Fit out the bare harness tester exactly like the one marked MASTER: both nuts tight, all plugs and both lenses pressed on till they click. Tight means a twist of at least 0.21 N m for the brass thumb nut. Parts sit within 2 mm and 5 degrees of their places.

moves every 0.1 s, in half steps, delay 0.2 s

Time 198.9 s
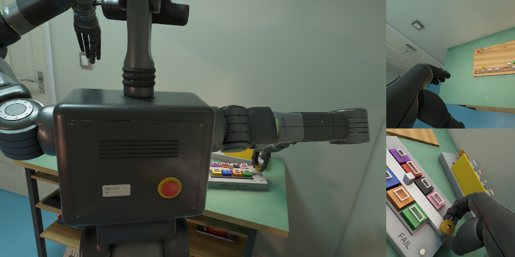C520 R580630504500600500465500594021t515529624i524565625m506565625r490543556l478542551e604548414 L418525467500600500523500403096t515512623i521394624m504394625r487393622l472396602e360518423

R496498501501558498500
R496498501499568497500
R496498501501578498500t505522493i498487496m500490497
R497498501501588498500t506523492m499489496
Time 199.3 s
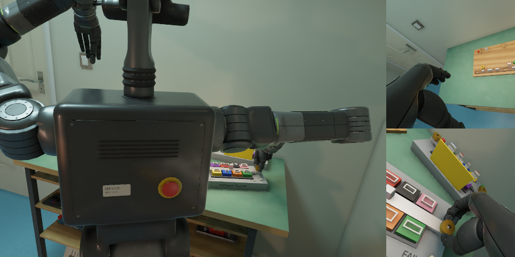C520 R580631504499600500502500600021t514529624i524565625m506566625r490543556l478542551e604548413 L418525467500600500523500403096t515512623i521394624m504394625r487393622l472396602e360518423

R497496501501590496500i498486496
R497496501499576496500i498487496
R497496501499556497500
R498496499499532497500t505521493i498488496m500489496
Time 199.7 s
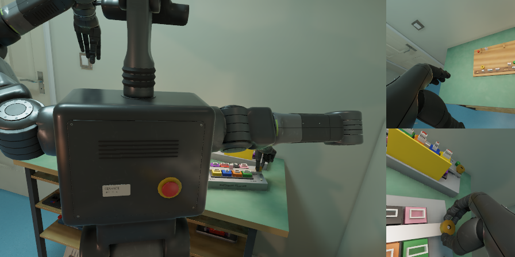C520 R580630504499600500556500583021t514530624i524565625m506566625r490543556l478542551e603552419 L418525467500600500523500403096t515512623i521394624m504394625r487393622l472396602e360518423

hold
Rt506519493i498489496m500490496
Rt506519494
Ri498490497
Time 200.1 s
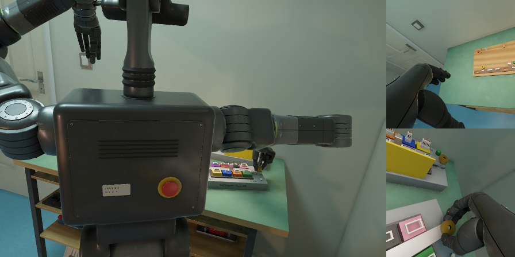C520 R580630504500600500575500566020t514530624i524564625m506567625r490543556l478542551e601556424 L418525467500600500523500403096t515512623i521394624m504394625r487393622l472396602e360518423

R501496498500512500500t507520493
R501496498500534500500i498489496m499489496
R498496499500550500500
R498496499500556500500
R499496497500544500500t506521493
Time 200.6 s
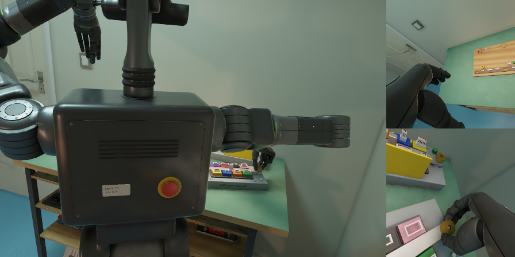C520 R580630504500600500581500559020t514530624i524564625m506567625r490543556l478542551e600557426 L418525467500600500523500403096t515512623i521394624m504394625r487393622l472396602e360518423

R499496497501526498500t507522492i497489496m500488495
hold
Rt509522492
hold
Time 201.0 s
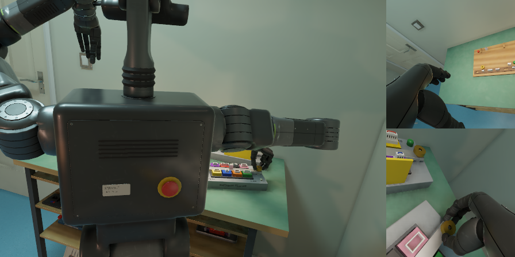C520 R580631505500600500594500534020t513530623i525563625m505567625r490543556l478542551e597561432 L418525467500600500523500403096t515512623i521394624m504394625r487393622l472396602e360518423

R499496496500504500500
R501496496500522500500
R501496498500544500500
R499496497500554500500
